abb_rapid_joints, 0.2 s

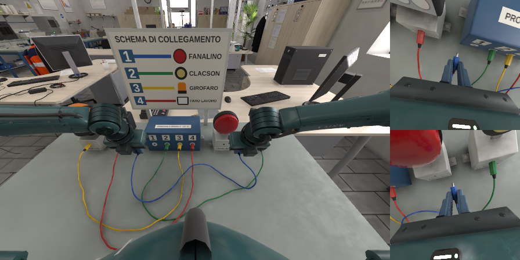R joints 112 44 -119 125 -110 67 -94, 440 -165 76, 40 -1 -92, 0 -100 1, 13. L joints 109 55 -115 125 73 -70 75, 439 214 77, 36 1 -93, 2 -100 0, 13. Torso joints 362. Base. Head 0 40. Camera 114 0 450, 77 0 -64, 0 -100 0
T_ROB_R: MoveAbsJ [111.9,44.2,-119.0,125.5,-109.7,67.4,-94.4], vmax, fine, tool0;
T_ROB_R: g_MoveTo 12.6;
T_ROB_L: MoveAbsJ [109.0,55.1,-115.2,125.3,72.6,-69.7,74.6], vmax, fine, tool0;
T_ROB_L: g_MoveTo 12.7;
Set_torso [362.3];
Set_base [0.0,0.0,0.0];
Set_head [0.2,40.1];

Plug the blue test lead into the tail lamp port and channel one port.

T_ROB_R: MoveAbsJ [111.9,44.8,-118.9,125.7,-109.7,67.1,-94.6], vmax, fine, tool0;
T_ROB_R: g_MoveTo 0.4;
T_ROB_L: MoveAbsJ [109.1,55.2,-115.2,125.4,72.7,-69.8,74.5], vmax, fine, tool0;
T_ROB_L: g_MoveTo 0.0;
